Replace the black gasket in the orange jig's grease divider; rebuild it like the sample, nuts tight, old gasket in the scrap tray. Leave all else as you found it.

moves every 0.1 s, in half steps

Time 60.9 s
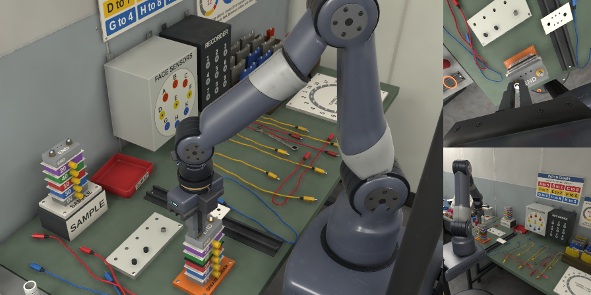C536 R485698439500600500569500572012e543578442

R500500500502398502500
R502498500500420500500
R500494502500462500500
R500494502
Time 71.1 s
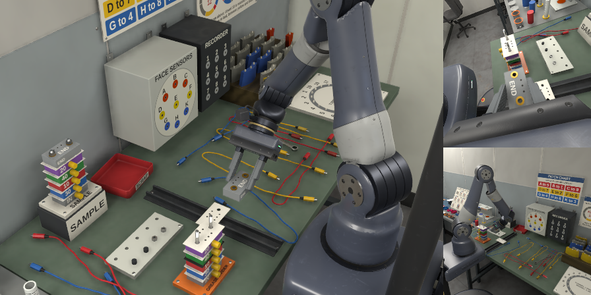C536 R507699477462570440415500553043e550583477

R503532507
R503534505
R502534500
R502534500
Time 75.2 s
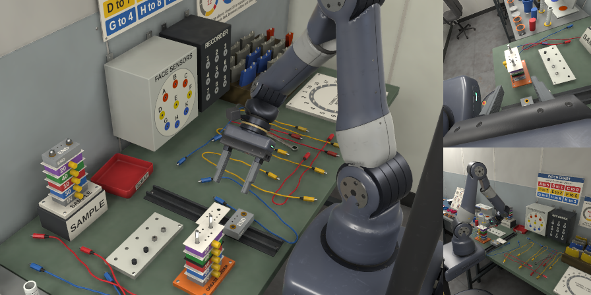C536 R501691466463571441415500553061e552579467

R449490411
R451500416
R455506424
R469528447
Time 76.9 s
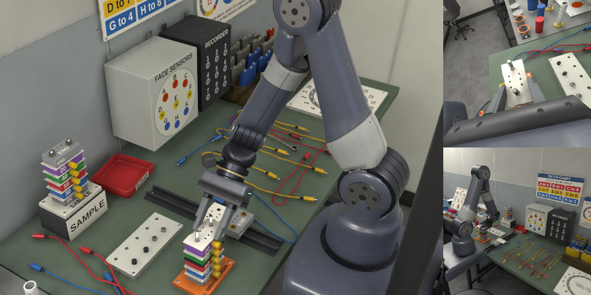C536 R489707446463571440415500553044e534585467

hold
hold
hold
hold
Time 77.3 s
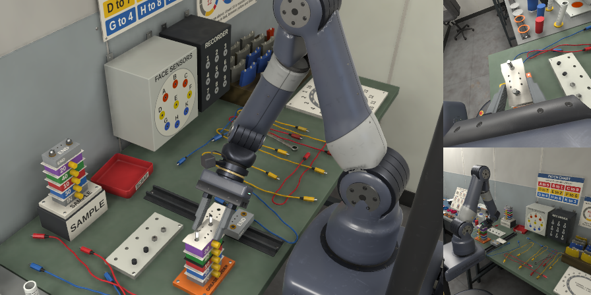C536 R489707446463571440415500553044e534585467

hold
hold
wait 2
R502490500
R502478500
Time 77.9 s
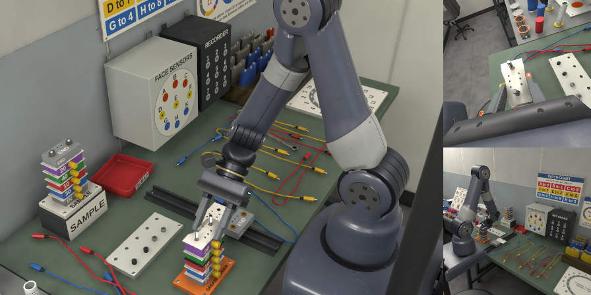C536 R489706446463571440415500553044e534584466

R502458500
R502436500
R507428505
R518432512
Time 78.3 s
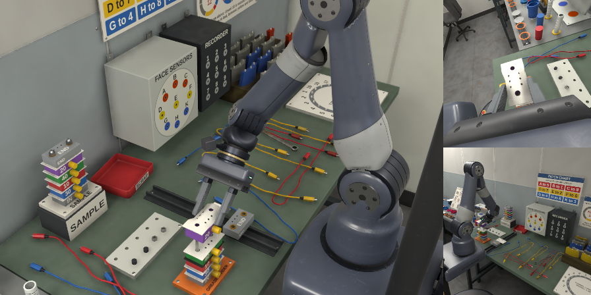C536 R489694446462571440415500553044e546578459

R540454528
R567478547
R581496558
R588500561
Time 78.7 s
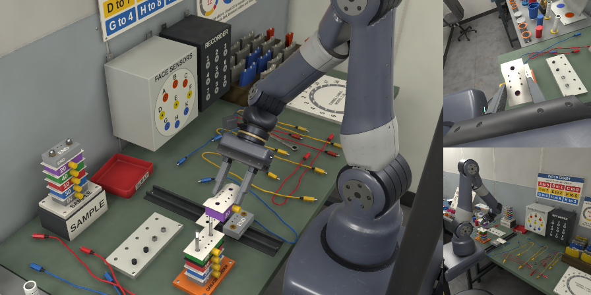C536 R502688455462571440415500553044e557576457

R590506564
R588518561500500500500
R574542550
R556572539
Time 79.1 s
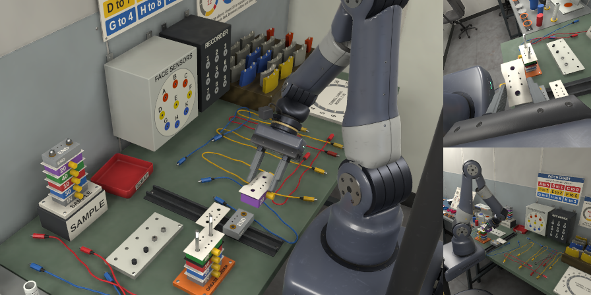C536 R519691467461571441416499554044e560577466

R530596522
R513606508
R504604503
R500598500
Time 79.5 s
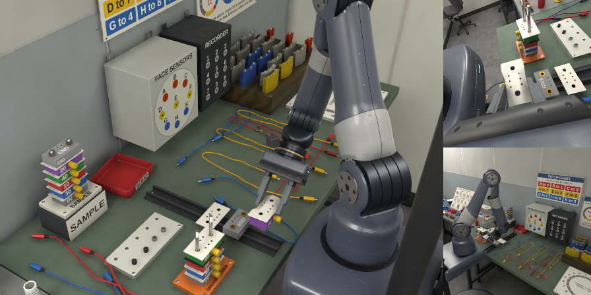C536 R524715471462570440415500553044e552590492

R500578500
R502554500
R502532500
R500520498
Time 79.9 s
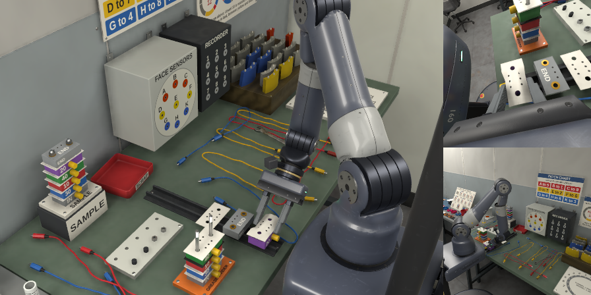C536 R524728471462571440415500553044e547602504

R500512500
hold
hold
hold
R500502500500500500517
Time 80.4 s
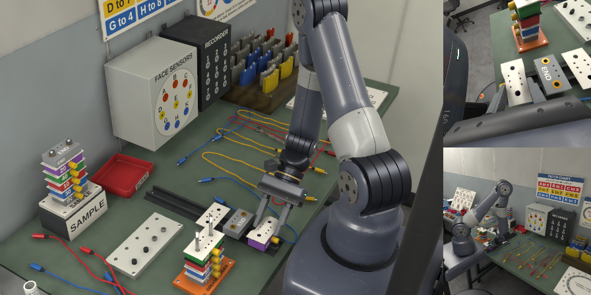C536 R524729471462570440415500553044e547603506

hold
hold
hold
hold
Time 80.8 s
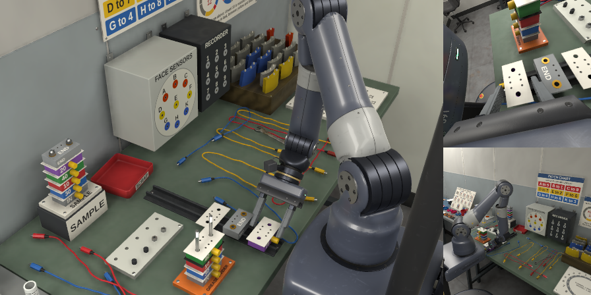C536 R524730471462570440416500553061e547604506

hold
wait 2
R502488500
R502472500
R500446498
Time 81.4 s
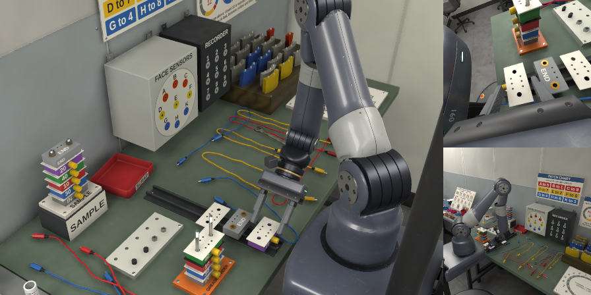C536 R524725471462570440416500554061e548601504

R500422498
R500406498
R498402498
R490398490
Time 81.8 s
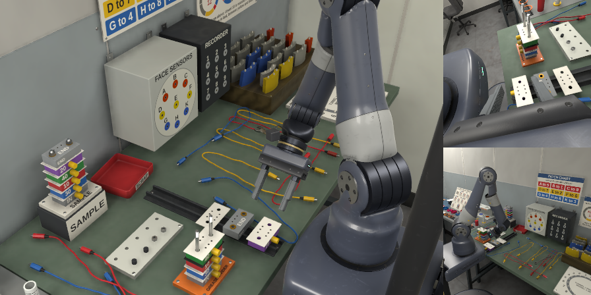C536 R524705471462571441416500554061e555585484

R477406481
R454428465
R430454450
R419478442
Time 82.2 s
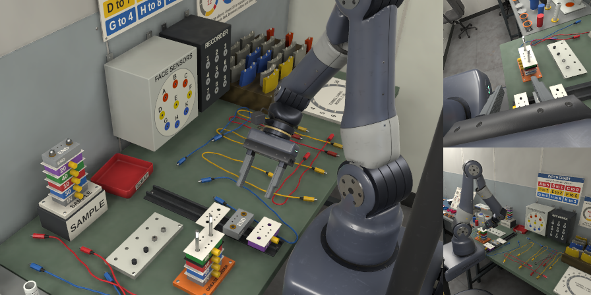C536 R512691462462571440415500553061e558577464

R414492439
R414498439
R415500441
R430512450
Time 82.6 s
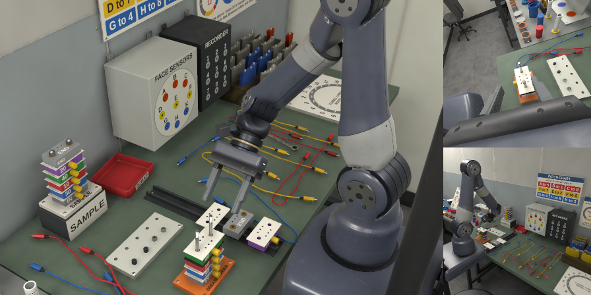C536 R494691450463571440415500553061e552577458

R448528464
R471554480
R491576496
R500572502
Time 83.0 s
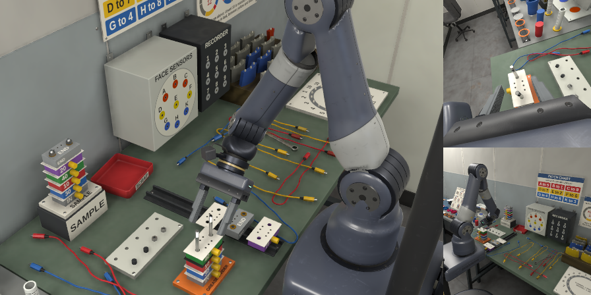C536 R489704446462571440415500553061e538582464

R502558500
R502540500
R502528500
R502516500
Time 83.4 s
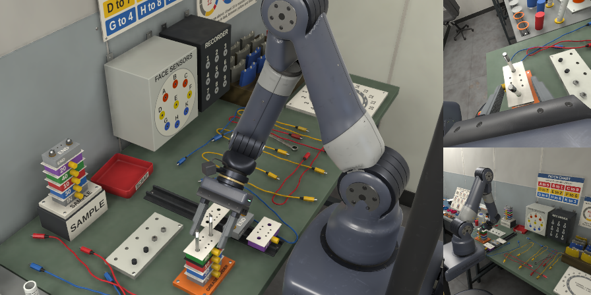C536 R489712446462571440415500553061e529588470

hold
hold
hold
R500498500500500500474
hold
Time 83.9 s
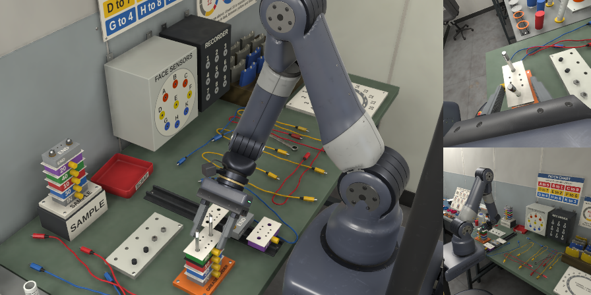C536 R489713446462571440416500553054e528589470

hold
hold
hold
hold
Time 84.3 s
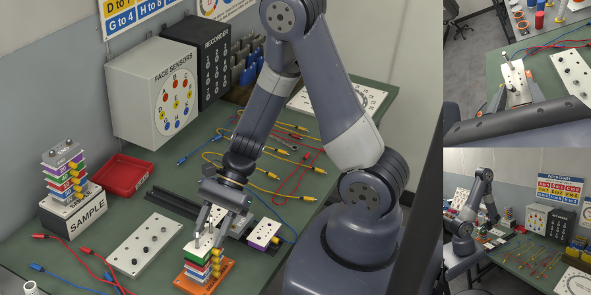C536 R489713446462571440415500553044e528589470

hold
hold
hold
hold
hold
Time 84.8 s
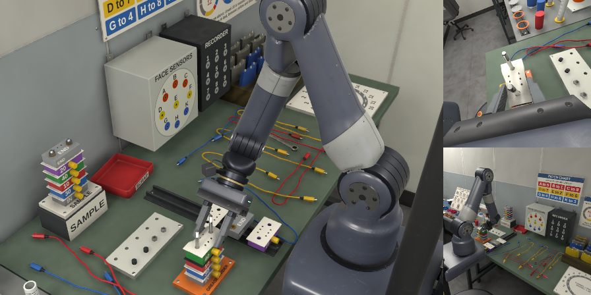C536 R489713446462571440415500553044e528589470

hold
R502492500
R502480500
R502458500
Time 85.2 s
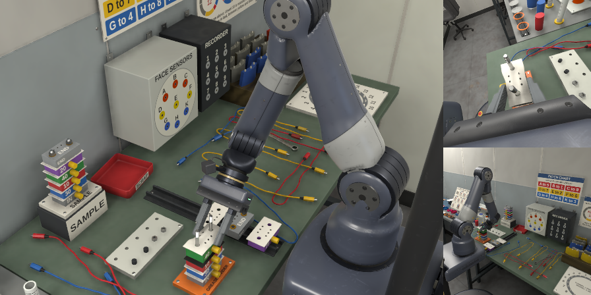C536 R489710446462571440415500553044e530588469

R502434500
R502424500
R502418500
R498428512
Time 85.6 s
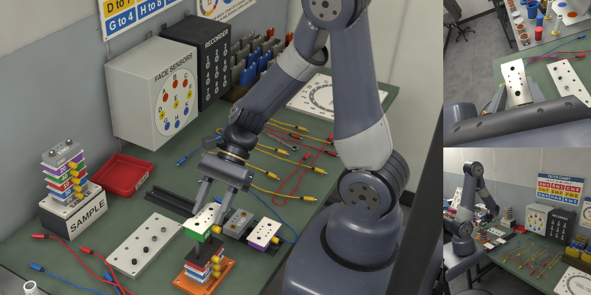C536 R489693446462571440415500553044e545579460

R494448533
R488470567
R479488590
R475498601
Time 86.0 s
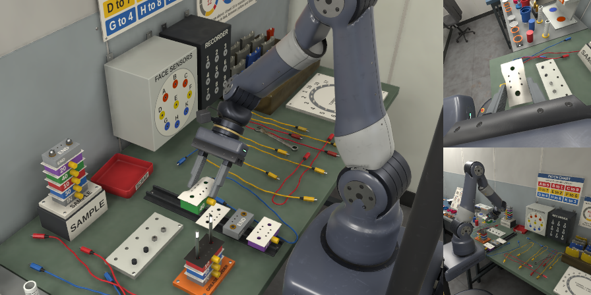C536 R486688462462571440415500553044e547579462

R475500603
R477498603
R477498603
R477506601
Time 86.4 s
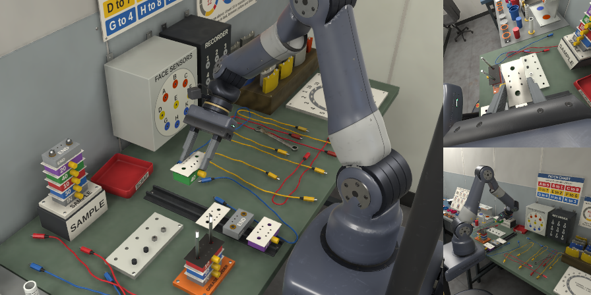C536 R480688485462570440415500553044e542584475

R476518597
R480542584
R487572559
R492594533
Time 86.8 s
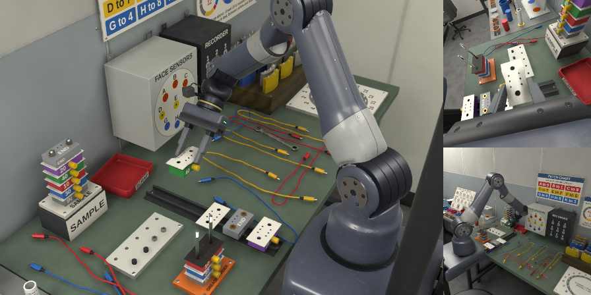C536 R476700501462570440415500553044e535595489

R496604511
R500604500
R502594498
R502576498
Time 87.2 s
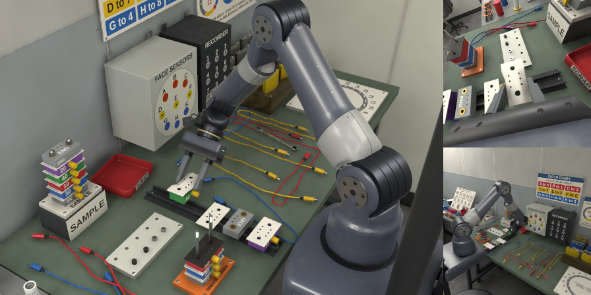C536 R476722501462570440415500553044e527608499

R502552500
R502530500
R502518498
R502510498
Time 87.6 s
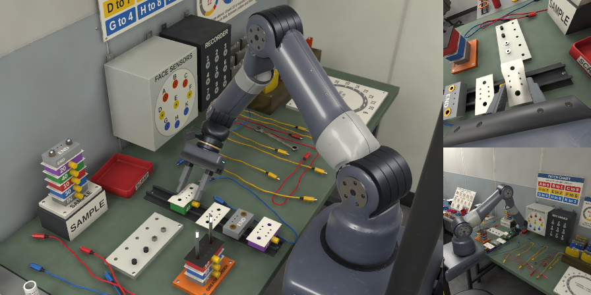C536 R476729501462570440415500553044e525614503

hold
hold
hold
R500500498500500500517
hold
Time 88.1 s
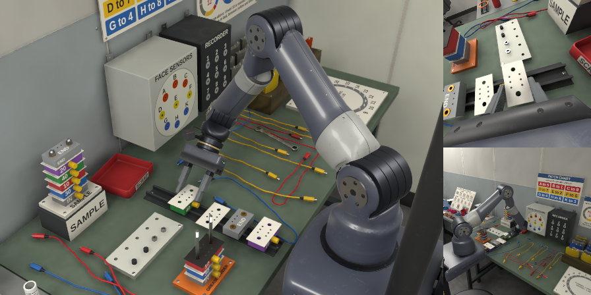C536 R476730501462570440415500553053e524615503

hold
hold
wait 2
R502486500
R502468500
